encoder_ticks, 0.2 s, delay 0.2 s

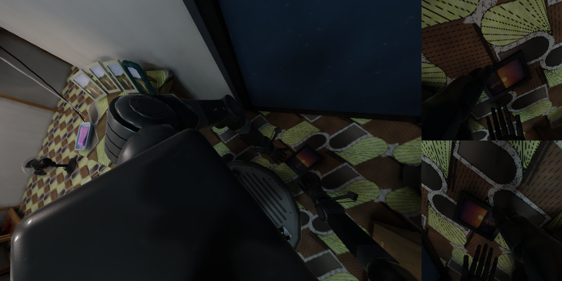R joints 53 18 -112 49 62 11 151, 370 -35 125, 22 94 -26, 4 -28 -96, 29, tips 55 104 74, 27 143 97, 4 153 102, -17 145 98, -40 123 85. L joints 54 18 -114 49 68 12 147, 369 32 124, 22 -94 -26, -4 -28 96, 30, tips 56 -104 74, 26 -144 97, 4 -154 102, -17 -142 102, -40 -123 85. Torso joints 16. Base. Head 55 60. Camera 259 55 1002, -17 41 -90, 72 -57 -40
2656,2257,776,2607,2759,2173,3763,29,55,104,74,27,143,97,4,153,102,-17,145,98,-40,123,85,2664,2250,753,2608,2823,2180,3721,30,56,-104,74,26,-144,97,4,-154,102,-17,-142,102,-40,-123,85,16,0,0,2048,2674,2731

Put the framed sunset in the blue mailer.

2658,2231,742,2566,2752,2196,3802,29,56,104,74,27,143,97,3,153,102,-17,145,98,-40,123,85,2665,2221,713,2562,2810,2206,3772,30,56,-104,74,27,-143,97,4,-154,102,-17,-145,98,-40,-123,85,16,0,0,2048,2674,2731
